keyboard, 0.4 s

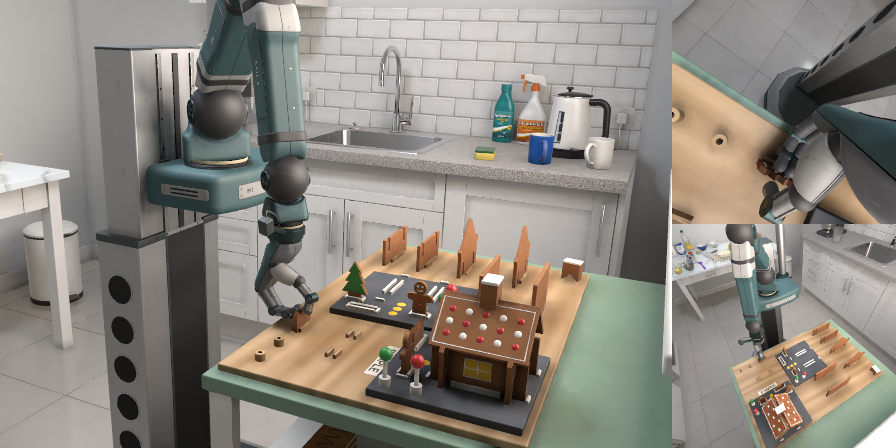R -57 467 1044, 49 80 -35, -65 60 47, 9, tips 15 11 113, 19 34 105, 5 36 103. Base. Camera 489, 1 28 96, 100 -2 0

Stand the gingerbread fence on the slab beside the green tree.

> x7 thumb -6 8 -1
